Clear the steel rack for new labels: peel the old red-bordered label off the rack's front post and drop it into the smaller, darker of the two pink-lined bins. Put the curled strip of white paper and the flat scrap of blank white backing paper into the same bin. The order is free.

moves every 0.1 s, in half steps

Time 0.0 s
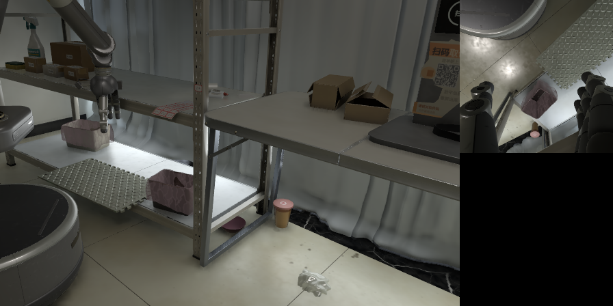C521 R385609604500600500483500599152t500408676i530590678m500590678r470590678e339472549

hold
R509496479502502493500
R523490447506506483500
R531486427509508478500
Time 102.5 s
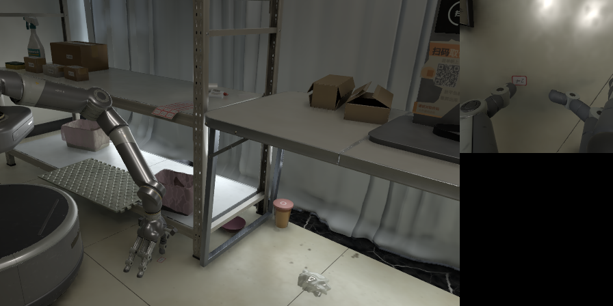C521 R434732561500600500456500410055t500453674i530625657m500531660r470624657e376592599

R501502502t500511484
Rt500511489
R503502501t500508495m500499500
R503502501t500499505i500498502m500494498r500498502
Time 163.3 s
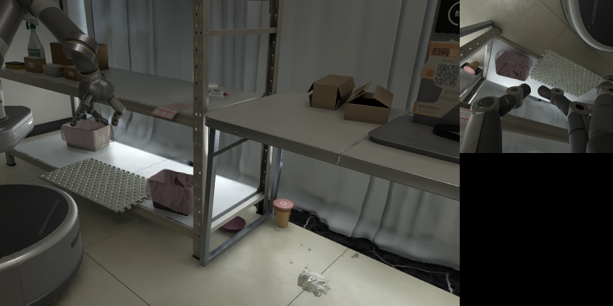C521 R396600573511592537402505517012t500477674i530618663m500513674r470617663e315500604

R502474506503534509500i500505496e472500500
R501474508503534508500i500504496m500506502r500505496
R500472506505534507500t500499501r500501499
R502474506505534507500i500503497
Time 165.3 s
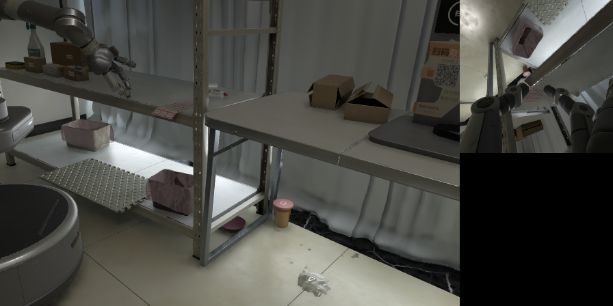C521 R408575593548579537486465593026t500474676i530624657m500524678r470624657e284511608

R544500561528516483500
R546500562528516483500
R547500564527514488500
R551502569527512492500e518512515
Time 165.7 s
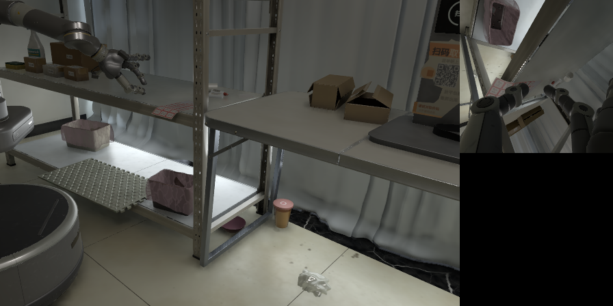C521 R418574608562565545494447585026t500474676i530624657m500524678r470624657e284513609

R557500575525514497500
R561500580521514505500
R562498581520514508500
R563498583520514508500
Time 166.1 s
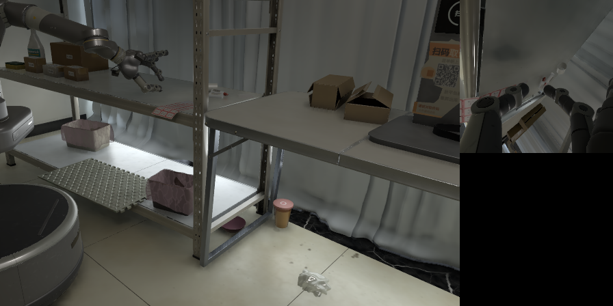C521 R433574627566557549506431573026t500474676i530624657m500524678r470624657e292514612

R563498583522514507500
R562498581522516507500
R561498584519514506500
R563498583519514506500e550516515
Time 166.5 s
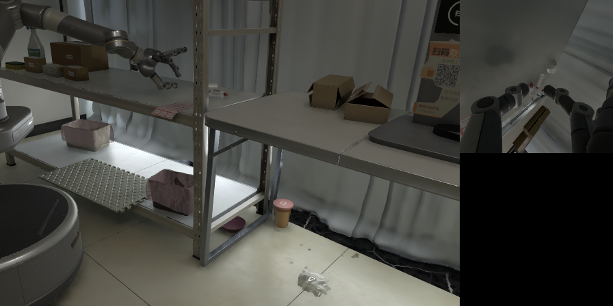C521 R446574646568554549518422560026t500474676i530624657m500524678r470624657e302515614

R565498583522514507500e555522516
R561498580522514507500e554520512
R550498567517512505500e546516509
R536496551512508504500e534514506
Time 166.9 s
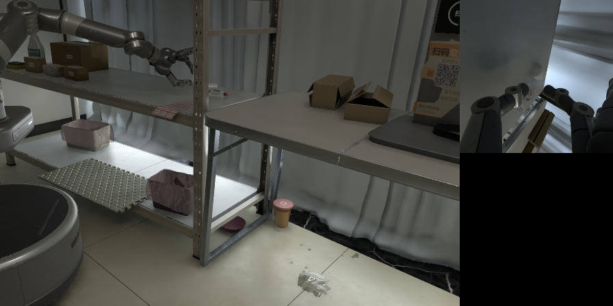C521 R459574663571551549529416545026t500474676i530624657m500524678r470624657e314518617

R520496527507504502500e520508503
hold
hold
hold
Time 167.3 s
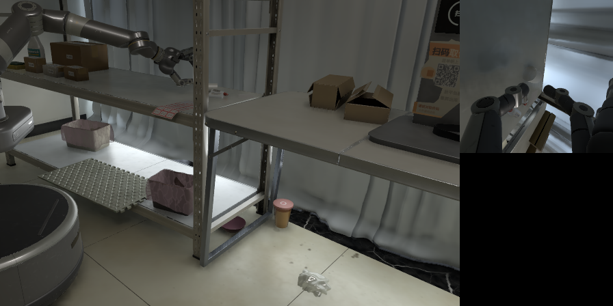C521 R461573667571550549531415542026t500474676i530624657m500524678r470624657e316519617

R505506509
R512514521
R516522532
R520526535
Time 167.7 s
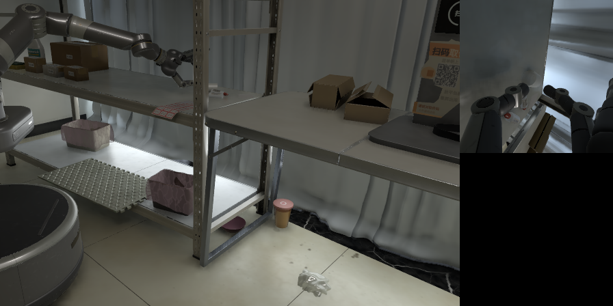C521 R464576671571550550531415542026t500474676i530624657m500524678r470624657e319522619

R524522531e527528509
R526518524497498499500e529528509
R527510516e529520504
R529506509e528514500
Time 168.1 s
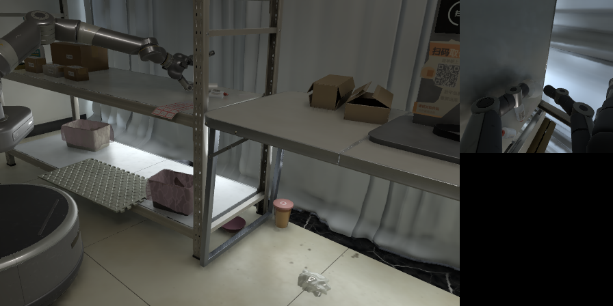C521 R469580677571550549530415543026t500474676i530624657m500524678r470624657e326527620

R527502505e527510498
R525502505e527510498
R522502502
R516504503
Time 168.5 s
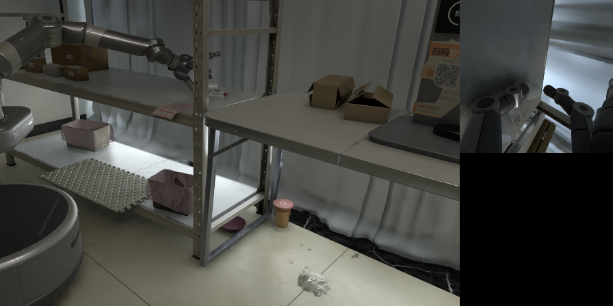C521 R475581678571550549530415543026t500474676i530624657m500524678r470624657e331530620

R509500501
hold
hold
hold
Rt500505500m500495500
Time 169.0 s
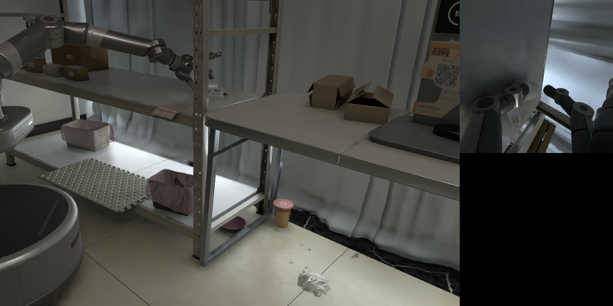C521 R476581678571550549530415543026t500474676i530624657m500524678r470624657e333530620

hold
Rt500505500m500494500
Rt500505500m500494500
Rt500505500m500494500
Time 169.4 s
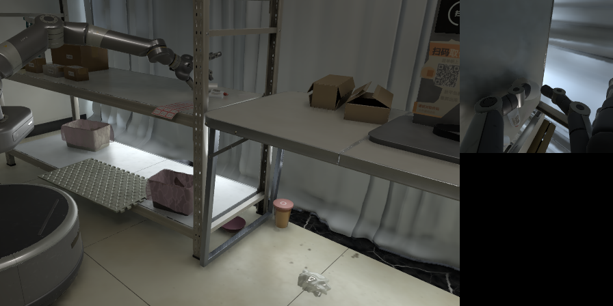C521 R476581678571550549530415543014t500480676i530624657m500517678r470624657e333530620

Rt500505500m500494500
Rt500505500m500494500
Rt500505500m500494500
Rt500505500m500494500
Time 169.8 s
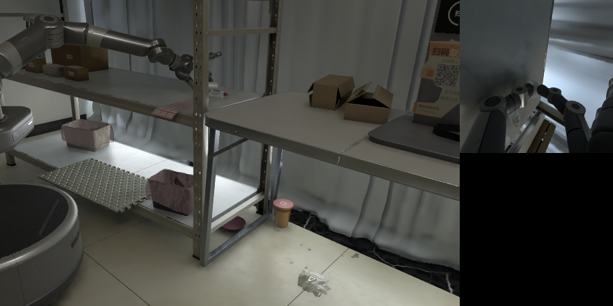C521 R476581678571550549530415543001t500485676i530624657m500510679r470624657e333530620

Rt500505500m500494500
Rt500506500m500494500
Rt500507499m500494499
Rt500506497i500499501m500492496r500499501
Rt500510496i500495504m500486494r500496503
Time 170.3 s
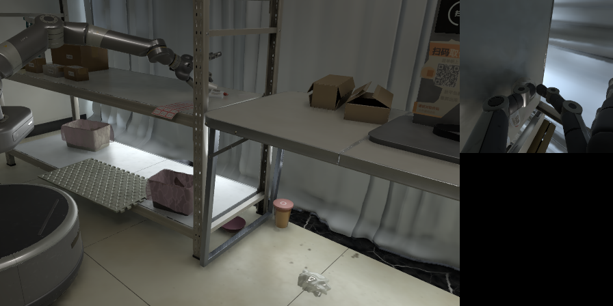C521 R476581678571550549530415543000t500487677i530624658m500509680r470624658e333530620

Rt500512495i500493506m500482492r500493506
Ri500492506r500493506
Ri500492506r500492506
Ri500492506r500492506
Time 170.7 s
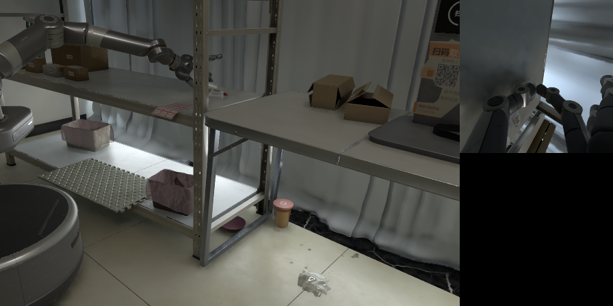C521 R476581678571550549530415543000t500487677i530614665m500509680r470614665e333530620

Ri500492505r500492506
R499498498i500492505r500492505
R496488495i500492505
R491474488i500492505r500497502
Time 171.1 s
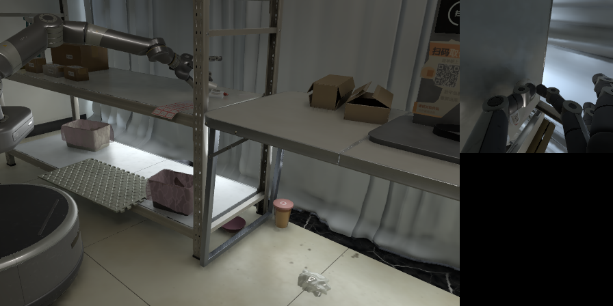C521 R476579677571550549530415543000t500487677i530605672m500509680r470605671e332529620

R487462481i500492505r500495503
R481458471i500494503e476466492
R466466453r500498501e459464492
R452478439r500499500e447460490
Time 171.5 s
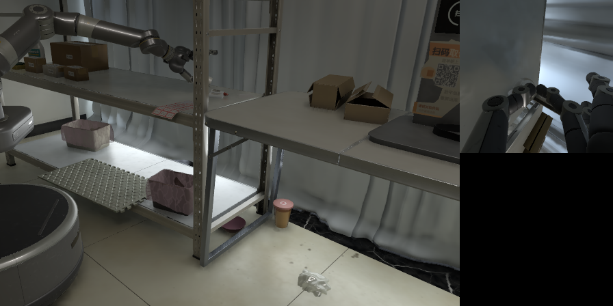C521 R469572669571550550530415543000t500487677i530597675m500509680r470602673e326522618

R453490443i500498501r500499500e451466488
R466496455i500497501r500498501e465478492
R483500477501500502500r500496502
R495500491
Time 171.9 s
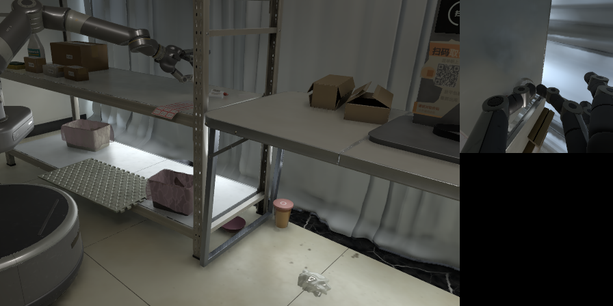C521 R463570661571550550530414543000t500487677i530594676m500509680r470600674e318516616

hold
Rr500498501
hold
R495500491498500501500
R480500473496496501500r500499500
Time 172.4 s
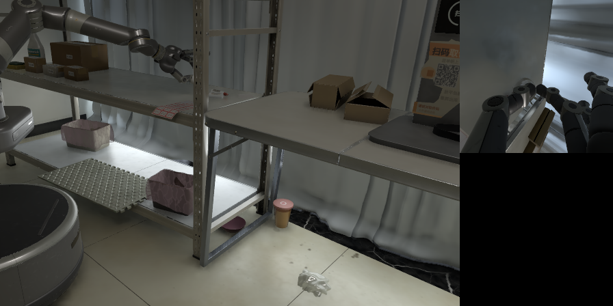C521 R463571660571550550530415543000t500487677i530594677m500509680r470597676e318516615

R463500452494492502500
R449502431491490503500r500499500e465468481
R439502422489490504500r500499500e459464477
R435502417489490504500e462458472
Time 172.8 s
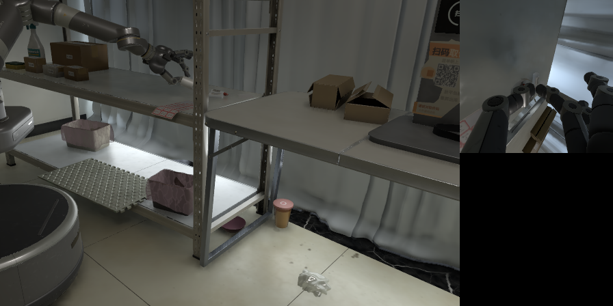C521 R452571646567554551528418550000t500487677i530594677m500509680r470595676e310509611

R437502417489488504500e467458468
R435504417488488507500e469460467
R435504417488488507500e470462466
R438504419489490506500e470466466
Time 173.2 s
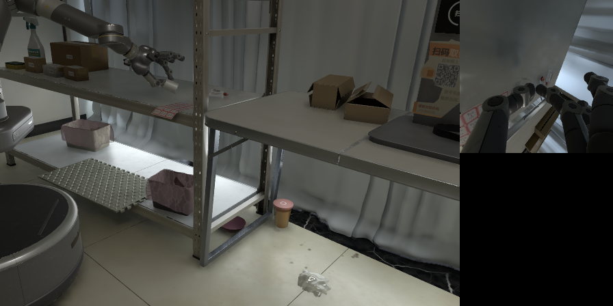C521 R438572628560560552525424559000t500487677i530594677m500509680r470595676e303500604

R440510418489492506500e471472468
R439512416489492506500e473476472
R439514416491494505500e476478475
R440518418491496505500e477484479
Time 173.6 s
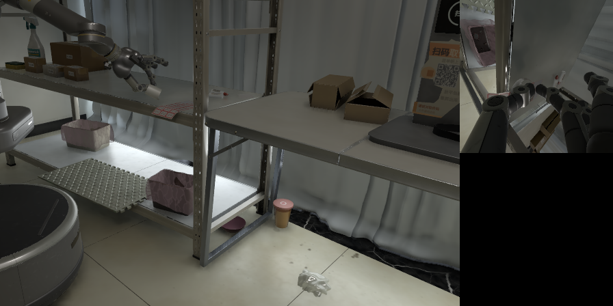C521 R424574609555566551524429566000t500487677i530594677m500509680r470595676e296494597

R442520419489494510500e486486480
R446520422486492520500e501484480
R451524424484492525500
R451534424483492530500
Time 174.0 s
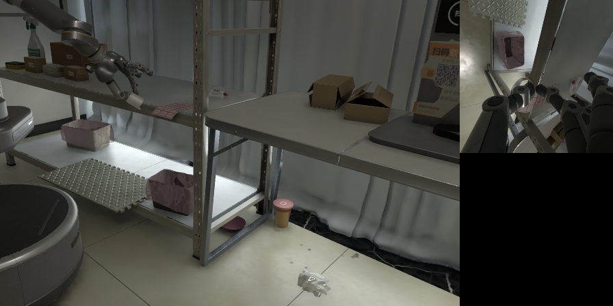C521 R412579592544576547528438573000t500487677i530594677m500508680r470595676e296491593

R455548429484492532500
R464564439487494533500
R476580453488500532500
R488592468493504526500e586508513
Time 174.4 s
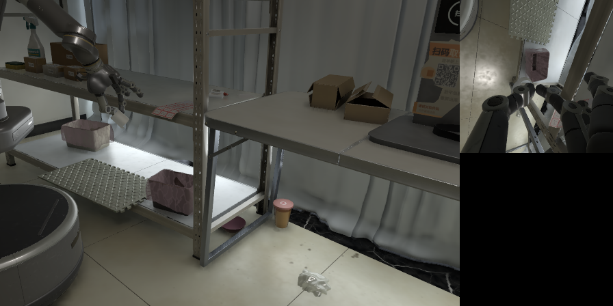C521 R403594578523588541538453580000t500487677i530594677m500508680r470595676e309487591

R498600484494508519500e586522524
R507602495496512512500e579532530
R510602503496514508500e572542533
R510602505498514505500e566552535
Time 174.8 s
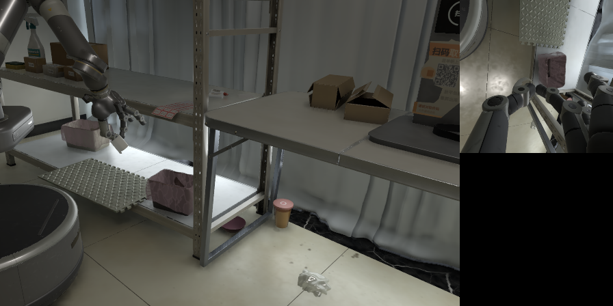C521 R404616577516592537549460578000t500487677i530594677m500508680r470595676e328494597

R511600507500516500500e561558537
R514600510500518496500e551564541
R521594518500520489500e535568543
R530582529501522480500e512570545
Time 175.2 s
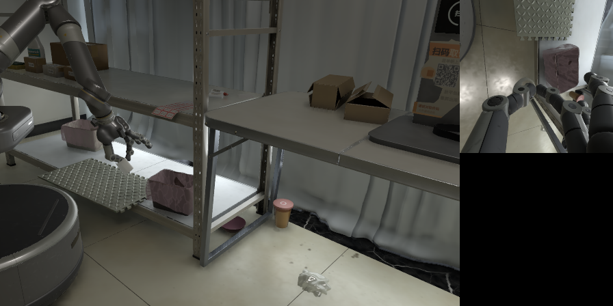C521 R408639580523591534558459570000t500487677i530594677m500508680r470595676e340508606

R533564537504520471500e494568547
R535544538506516466500e481564546
R541528542508512469500e475556541
R550516554507506478500
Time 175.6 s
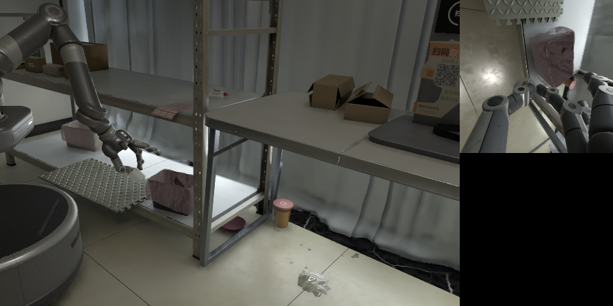C521 R416650588545582534557444560000t500487677i530594677m500508680r470595676e338522615

R560510565503502486500
R568506573e492520512
R570502579e498516507
R571500576e508512504
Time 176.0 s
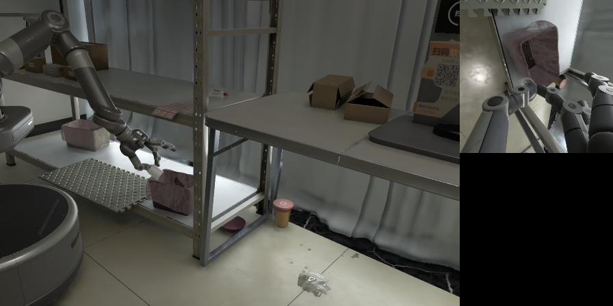C521 R430652604550579535554440559000t500487677i530594677m500508680r470595676e337527618

R567510571e518518502
R560524563e521532505
R543536548e519546510
R522550526
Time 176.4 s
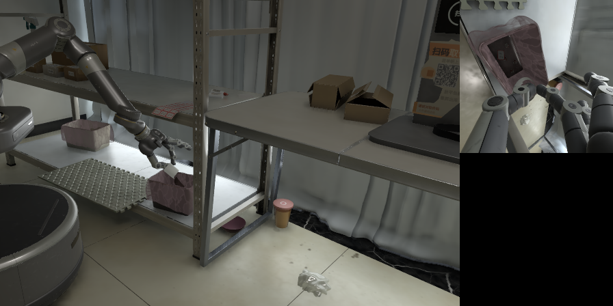C521 R443657618550579535554440559000t500487677i530594677m500508680r470595676e342534619

R508554510
R503546503
R501530502
R500514500
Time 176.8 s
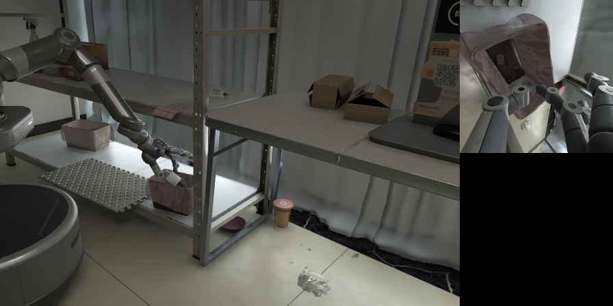C521 R444667619550579535554440559000t500487677i530594677m500508680r470595676e345542620

hold
hold
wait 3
R504498505t500511495i500502499m500484493r500501500
R508498510t500502497i500512494m500495496r500512494
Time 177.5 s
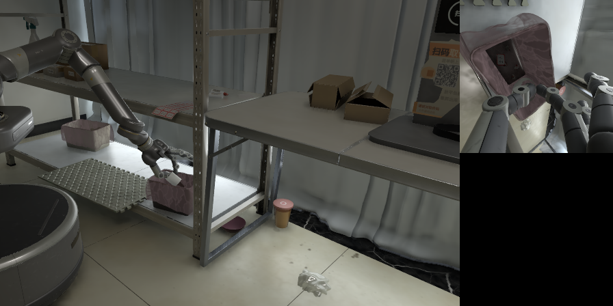C521 R444668619550579535554440559000t500487677i530594676m500508680r470595676e345542620

R508500510t500491498i500520488m500510498r500520489e495508504
R508500510t500486499i500525484m500517499e495508504
Rt500486500i500519487m500518500r500516489
Rt500491500i500511491m500510500r500512490
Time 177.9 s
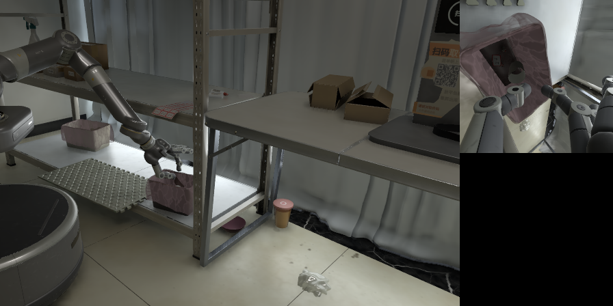C521 R446668622550579535554440559022t500476676i530621661m500522678r470616664e344544620

Rt500496500
Ri500502498r500504496
Ri500503497r500503497
Ri500503497r500503497
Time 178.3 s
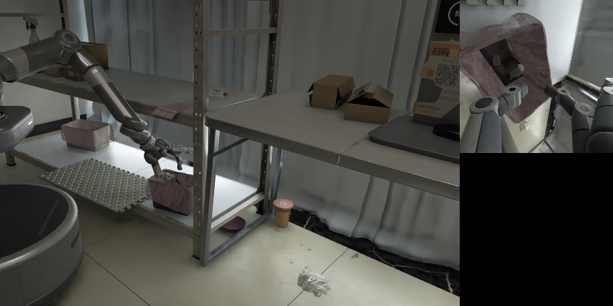C521 R446668622550579535554440559030t500472676i530621660m500525678r470620661e344544620

Ri500505496
Ri500503497r500503497
Rr500503497
Ri500505496r500506494
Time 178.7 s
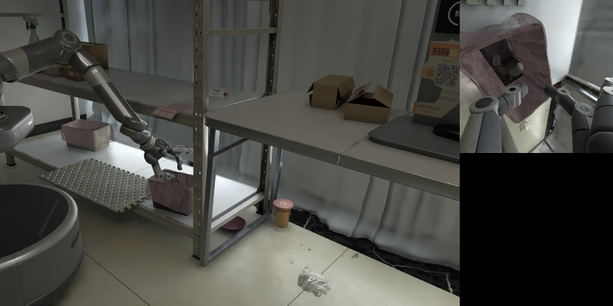C521 R446668622550579535554440559030t500472676i530620661m500525678r470618663e344544620

Ri500505496
hold
hold
hold
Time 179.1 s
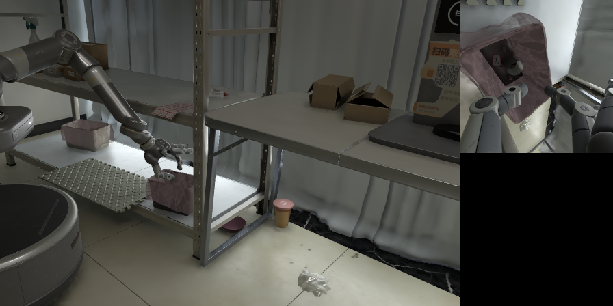C521 R446668622550579535554440559030t500472676i530624658m500525678r470619662e344544620

hold
hold
hold
hold
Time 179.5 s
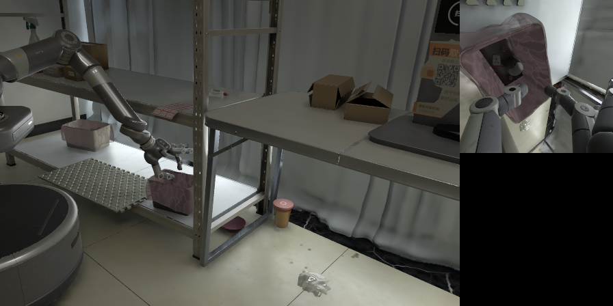C521 R446668622550579535554440559030t500472676i530624657m500525678r470619662e344544620

hold
hold
hold
R495476493t500496500m500504500
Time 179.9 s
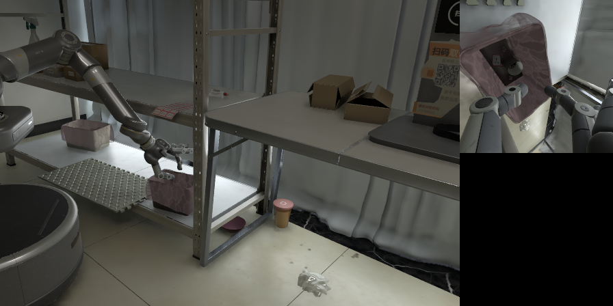C521 R446668622550579535554440559030t500472676i530624657m500525678r470619662e344544620

R487452481t500495500m500505500
R470438466
R455438453e469438490
R440448441e465450492
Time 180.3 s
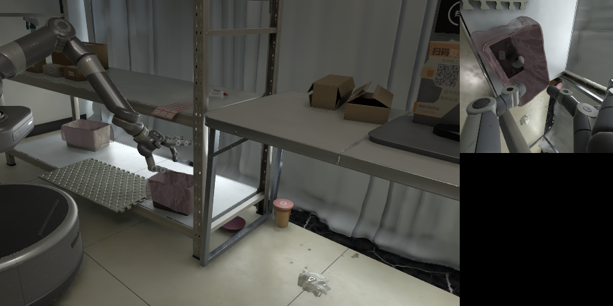C521 R440655615551579535553439559039t500468676i530625657m500530678r470619662e340531618

R431466434e468460495
R428476431e473468495
R428476431e478468491
R431478434498500505500e484462487
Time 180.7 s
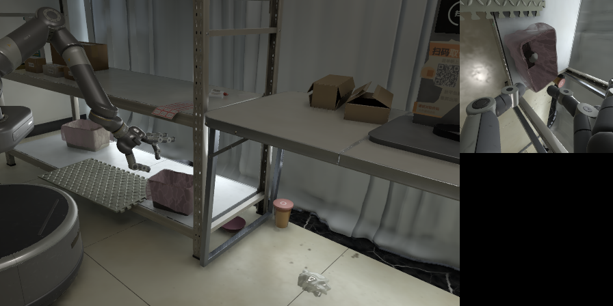C521 R424648600551579535553439559039t500467676i530625657m500530678r470619662e333523617

R437478440496500512500e492456479
R445480450491498522500e503444467
R454478455488494530500e510436458
R457470454489492534500e515432450
